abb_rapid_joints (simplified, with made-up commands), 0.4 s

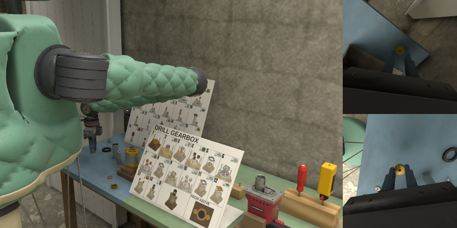R joints 80 6 -111 110 71 -73 -12, 498 197 77, 0 0 -100, 86 50 1, 24. L joints 69 39 -87 73 -103 75 -39, 912 314 49, 0 0 -100, 96 28 0, 25. Torso joints 745. Base. Camera -545 -955 762, 78 53 -32, 57 -82 1
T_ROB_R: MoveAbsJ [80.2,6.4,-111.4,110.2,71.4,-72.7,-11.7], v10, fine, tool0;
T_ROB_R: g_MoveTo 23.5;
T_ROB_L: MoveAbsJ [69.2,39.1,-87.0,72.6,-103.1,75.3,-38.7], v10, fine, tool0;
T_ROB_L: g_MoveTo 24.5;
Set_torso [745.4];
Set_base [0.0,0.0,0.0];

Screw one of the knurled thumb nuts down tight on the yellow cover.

T_ROB_R: MoveAbsJ [86.5,14.2,-112.9,118.0,74.2,-71.0,-31.0], v300, fine, tool0;
T_ROB_R: g_MoveTo 0.3;
T_ROB_L: MoveAbsJ [69.3,39.2,-87.0,72.7,-103.1,75.3,-38.8], v10, fine, tool0;
Set_torso [744.5];
Set_base [-0.1,0.0,0.0];
